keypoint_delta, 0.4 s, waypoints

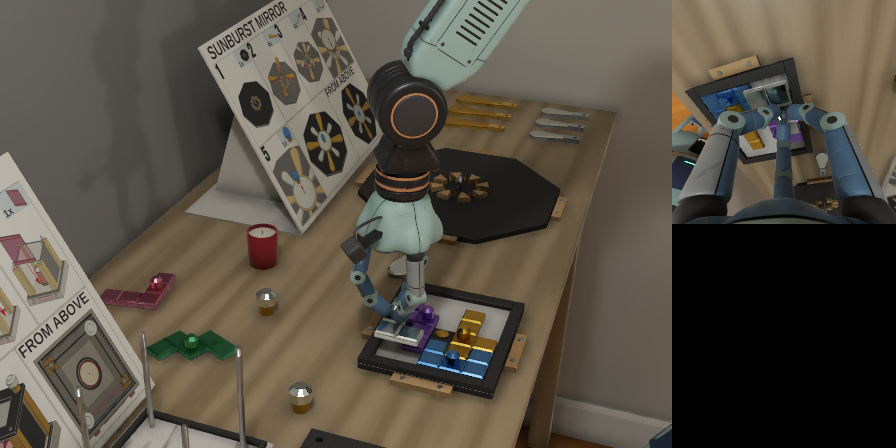R 75 610 923, -1 100 0, -40 0 92, 11, tips 0 -13 146, 11 6 146, -13 7 146. Base. Camera 671, 0 48 88, 100 -1 0

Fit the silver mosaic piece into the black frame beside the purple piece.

R499519503496499505504499486t500508496i491494495m508495495
